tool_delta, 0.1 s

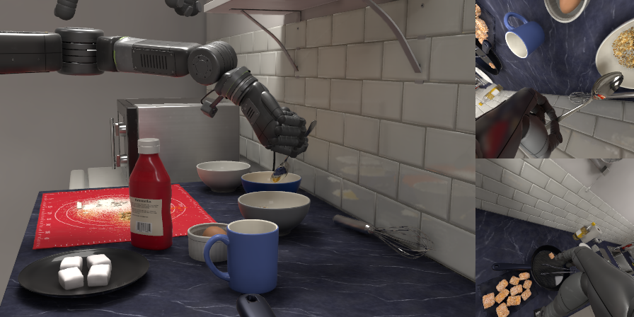R -94 -54 457, 0 100 0, 94 0 -34, 96, tips 15 -12 123, 21 106 124, 4 106 125, -13 107 122, -28 104 102. L 130 124 943, 94 27 22, 2 -69 73, 0, tips 18 -39 105, 19 -51 108, 6 -45 63, -10 -43 56, -22 -42 51. Camera 1234, 0 17 99, 100 0 0

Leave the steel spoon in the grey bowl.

R500500500 L516500510499501501500t502484490i503515489m500501501r500501500l501501501
